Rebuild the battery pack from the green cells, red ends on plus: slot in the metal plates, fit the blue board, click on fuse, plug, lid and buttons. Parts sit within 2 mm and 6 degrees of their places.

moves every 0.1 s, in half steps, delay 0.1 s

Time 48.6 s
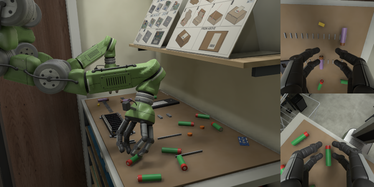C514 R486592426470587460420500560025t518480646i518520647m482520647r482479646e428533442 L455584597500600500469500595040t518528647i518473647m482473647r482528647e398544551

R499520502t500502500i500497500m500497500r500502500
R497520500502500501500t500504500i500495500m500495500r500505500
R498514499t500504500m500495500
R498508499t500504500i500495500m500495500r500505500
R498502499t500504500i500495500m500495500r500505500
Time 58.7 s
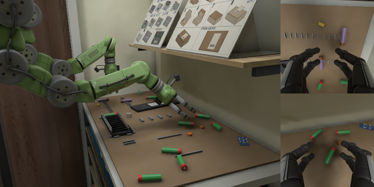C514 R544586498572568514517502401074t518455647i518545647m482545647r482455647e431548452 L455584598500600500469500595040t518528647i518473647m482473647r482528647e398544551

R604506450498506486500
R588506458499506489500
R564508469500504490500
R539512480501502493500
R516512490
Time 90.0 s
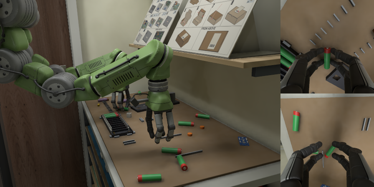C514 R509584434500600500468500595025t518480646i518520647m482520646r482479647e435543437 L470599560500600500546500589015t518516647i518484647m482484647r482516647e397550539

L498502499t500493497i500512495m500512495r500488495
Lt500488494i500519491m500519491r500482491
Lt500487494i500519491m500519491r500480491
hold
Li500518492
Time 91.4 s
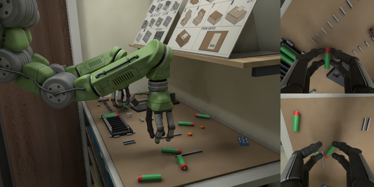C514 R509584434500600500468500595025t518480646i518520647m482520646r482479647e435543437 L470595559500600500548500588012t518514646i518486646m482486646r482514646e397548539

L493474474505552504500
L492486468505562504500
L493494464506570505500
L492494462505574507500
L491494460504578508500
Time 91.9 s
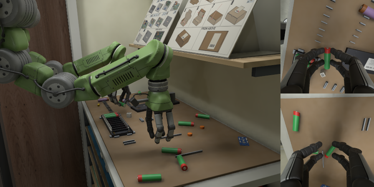C514 R509584434500600500468500595025t518480646i518520647m482520646r482479647e435543437 L469590553498600505582498557012t518514646i518486646m482486646r482514646e395544536

L491496460504578508500
L491498460505578509500
L489498460504578511500
L491498460504578511500
L491500460503578513500
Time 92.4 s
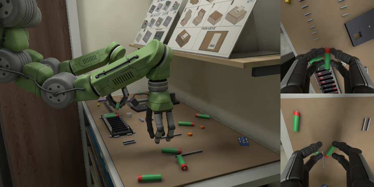C514 R509584434500600500468500595025t518480646i518520647m482520646r482479647e435543437 L467589544496599511600504497012t518514646i518486646m482486646r482514646e393540533

L491502460504578514500
L490502461503576515500
L490502461502574517500
L490502464502572517500
L492502468502564514500
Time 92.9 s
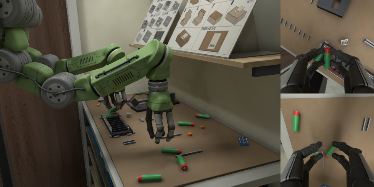C514 R509584434500600500468500595025t518480646i518520646m482520646r482479647e435543437 L465589533494598518574517435012t518514646i518486646m482486646r482514646e393536530

L493502474500552513500
L494506479500538510500
L496508486501526506500
L497508495500514503500
L497506500
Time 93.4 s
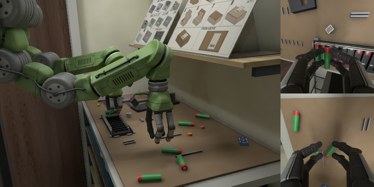C514 R509584434500600500468500595025t518480646i518520647m482520646r482479647e435543437 L464591526492597523533524409012t518514646i518486646m482486646r482514646e393534529

hold
hold
hold
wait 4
L496502499502500491500
L497504497504502485500
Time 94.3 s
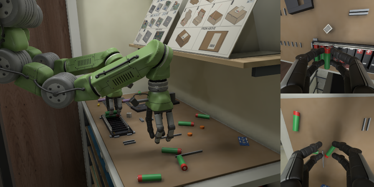C514 R509584434500600500468500595025t518480646i518520647m482520646r482479647e435543437 L463592526492597523530525408012t518514646i518486646m482486646r482514646e393534529

L494506498504502485500
L496506499
L494506501
L497506500
L497508500499500507500
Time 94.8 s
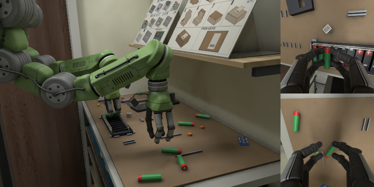C514 R509584434500600500468500595025t518480646i518520647m482520646r482479647e435543437 L463593525500597526531524408012t518514646i518486646m482486646r482514646e388537529

L498508499497500513500
L500506500496500512500
L499506502497500507500
L499506502
L499506502t500490496i500513495m500513495r500485494
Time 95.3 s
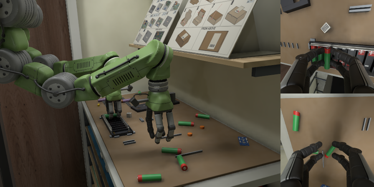C514 R509584434500600500468500595025t518480646i518520647m482520646r482479647e435543437 L463596525493597524529525408012t518514646i518486646m482486646r482514646e392536529

Lt500497499i500505499m500505499r500495499
Lt500501500i500499500m500499500r500501500
Lt500501500r500502500
Lt500502500i500499499m500499499r500503500
L497500500t500502500i500498500m500499500r500504501
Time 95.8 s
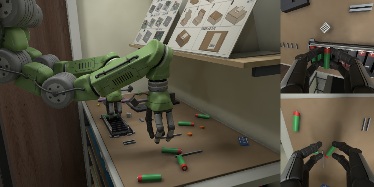C514 R509584434500600500468500595025t518480646i518520647m482520646r482479647e435543437 L463596525492597523529525407016t518516646i518484647m482484647r482514646e393537529

Lt500503500i500497500m500498500r500505501
Lr500506501
hold
Lr500506502
Lr500501501
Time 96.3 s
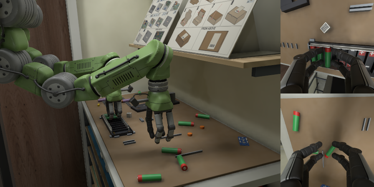C514 R509584434500600500468500595025t518480646i518520647m482520646r482479647e435543437 L463596525493597524529525407021t518519646i518482646m482482646r482519646e393537529

Lm500499500r500499500
L499498502
Lm500498500
Lm500499500
L497498500
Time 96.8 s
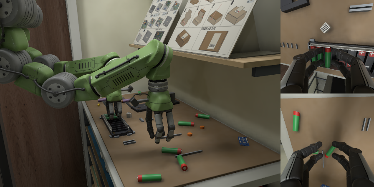C514 R509584434500600500468500595025t518480646i518520647m482520646r482479647e435543437 L463596525493597524529525407022t518519646i518482646m482482646r482520646e393537529

hold
hold
Li500499500m500499500
Lt500501500r500501500
L499496502i500499500m500498500
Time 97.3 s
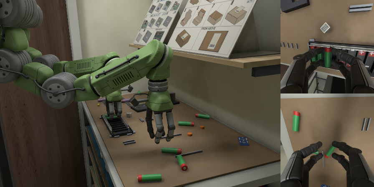C514 R509584434500600500468500595025t518480646i518520647m482520646r482479647e435543437 L463596525493597524529525407022t518519646i518481646m482481646r482520646e393537529

L499490502
L499478507501498498500
L502468517503494497500i500499500
L507468542507488495500
L514474568510484490500
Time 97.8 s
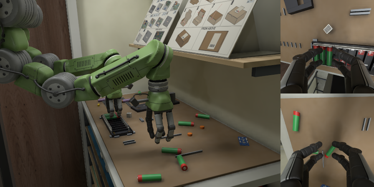C514 R509584434500600500468500595025t518480646i518520647m482520646r482479647e435543437 L464592527493597524531525408024t518520646i518480646m482479646r482520646e392535529

L520482593516478487500
L525486610518474484500
L528488618518472481500
L530488622519470479500
L529490623519470479500
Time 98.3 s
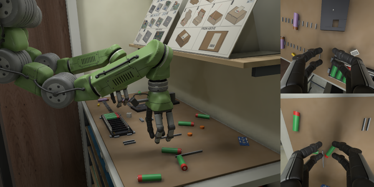C514 R509584434500600500468500595025t518480646i518520647m482520646r482479647e435543437 L469588548498594534549530418025t518520646i518480646m482479646r482521646e394536532

L531490625519472477500
L531492625519472474500
R497498500 L529496626519472474500
L529498623519474474500
L529502623517474473500
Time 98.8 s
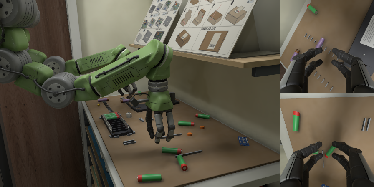C514 R509584434500600500468500595025t518480646i518520647m482520646r482479647e435543437 L478586583505587549576529441025t518520646i518480646m482479646r482521646e399539537

L532504623515474471500
L531506625517474470500
L530506622517476470500
L528508615515478471500
L525506603511482473500
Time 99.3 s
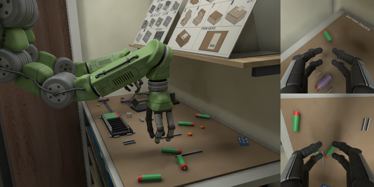C514 R509584434500600500468500595025t518480646i518520647m482520646r482479647e435543437 L486587615511577562592515464025t518520646i518480646m482479646r482521646e408542546

L521506586510484475500
L515510561508490481500
L510514539507494488500
L503514518
L502508504
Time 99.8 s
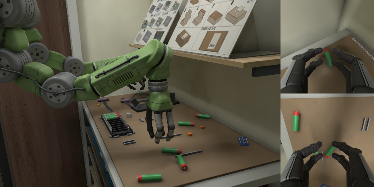C514 R509584434500600500468500595025t518480646i518520647m482520646r482479647e435543437 L491589635516570569597501476025t518520646i518480646m482479646r482521646e414543554

hold
L498500499498500499500
L498498499
hold
hold
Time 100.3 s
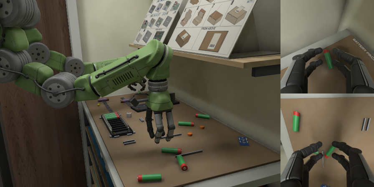C514 R509584434500600500468500595025t518480646i518520647m482520646r482479647e435543437 L491591636516570570597500477025t518520646i518480646m482479646r482521646e414543554

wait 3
L498498499
hold
hold
L500496500500498500500
L499494502500496500500
L500494503500488500500
L501498506500480500500
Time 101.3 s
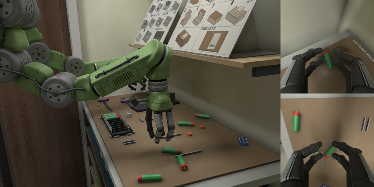C514 R509584434500600500468500595025t518480646i518520647m482520646r482479647e435543437 L492590637515570570598500479025t518520646i518480646m482479646r482521646e415542555

L505498509500470500500
L506498512500464500500
L506496512500466500500
L502498510502472501500
L499500504502482501500
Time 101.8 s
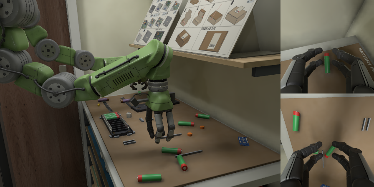C514 R509584434500600500468500595025t518480646i518520647m482520646r482479647e435543437 L493590640496570572600500506025t518520646i518480646m482479646r482521646e426535559

L499502502501492498500
hold
hold
hold
hold
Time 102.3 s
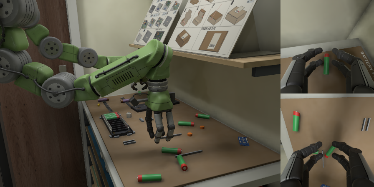C514 R509584434500600500468500595025t518480646i518520647m482520646r482479647e435543437 L493591640492569572599500512025t518520646i518480646m482479646r482521646e430533560

hold
L496504499
L496512499499502502500
L496518499
L496518499t500498500i500502500m500501500r500498500
L496518499t500495500i500504500m500504500r500495500
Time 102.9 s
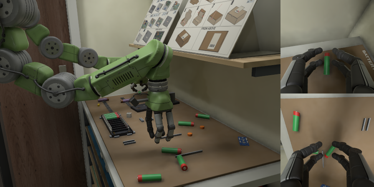C514 R509584434500600500468500595025t518480646i518520647m482520646r482479647e435543437 L493593640492569572599500511025t518520646i518480646m482479646r482521646e430533561

L498514499
L498508499t500496500i500504500r500495500
Lt500496500i500504500m500504500r500495500
Lt500496500i500504500r500495500
Lt500496500i500504500m500499500r500501500
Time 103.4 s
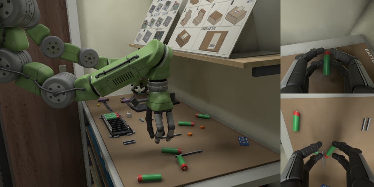C514 R509584434500600500468500595025t518480646i518520647m482520646r482479647e435543437 L493596640492569572599500511013t518514646i518485646m482483646r482515647e431533561

Lt500496500i500504500r500501499
Lt500496500i500504500m500499500
Lt500496500i500504500
Lt500496500i500504500
Lt500497500i500504500
